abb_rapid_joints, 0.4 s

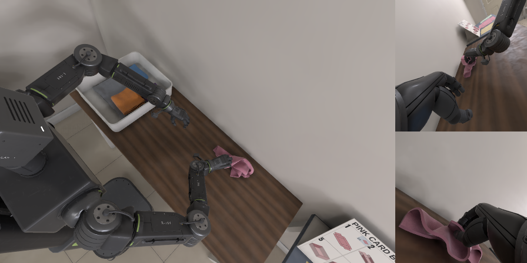R joints 50 44 -88 82 -25 -65 116, 630 -310 840, 59 -26 -77, 70 -31 64, 1, tips 15 35 103, 18 49 105, 3 49 104, -10 44 103, -23 46 92. L joints 90 24 -115 87 96 -20 2, 552 -27 927, -1 -17 -98, -53 84 -14, 37, tips 12 -15 104, 18 -64 105, 4 -64 105, -11 -65 102, -23 -66 92. Torso joints 760. Base. Camera 188 -357 1828, 40 24 -89, 70 -70 13
T_ROB_R: MoveAbsJ [50.2,44.1,-88.3,82.2,-25.4,-64.9,116.0], vmax, fine, tool0;
T_ROB_R: g_MoveTo 1.3;
T_ROB_R: Set_thumb [14.8,34.9,102.6];
T_ROB_R: Set_index [18.2,48.9,105.3];
T_ROB_R: Set_middle [3.3,48.9,104.5];
T_ROB_R: Set_ring [-10.2,44.2,102.6];
T_ROB_R: Set_little [-23.4,45.5,91.6];
T_ROB_L: MoveAbsJ [90.4,24.1,-115.1,86.7,96.4,-19.7,2.4], vmax, fine, tool0;
T_ROB_L: g_MoveTo 36.7;
T_ROB_L: Set_thumb [12.0,-14.9,104.0];
T_ROB_L: Set_index [18.0,-64.4,105.2];
T_ROB_L: Set_middle [3.8,-64.1,105.1];
T_ROB_L: Set_ring [-10.9,-65.0,102.1];
T_ROB_L: Set_little [-22.8,-66.5,92.1];
Set_torso [759.9];
Set_base [0.0,0.0,0.0];

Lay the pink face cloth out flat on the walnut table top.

T_ROB_R: MoveAbsJ [52.1,46.8,-87.1,87.3,-19.8,-65.1,110.9], vmax, fine, tool0;
T_ROB_R: g_MoveTo 0.0;
T_ROB_R: Set_thumb [14.6,43.2,99.4];
T_ROB_R: Set_index [17.2,40.8,102.2];
T_ROB_R: Set_middle [3.4,46.6,103.4];
T_ROB_R: Set_ring [-10.1,43.8,102.5];
T_ROB_L: g_MoveTo 36.4;
T_ROB_L: Set_thumb [12.2,-15.6,104.0];
T_ROB_L: Set_index [18.0,-64.5,105.2];
T_ROB_L: Set_ring [-10.8,-64.5,102.2];
T_ROB_L: Set_little [-22.9,-65.8,92.1];
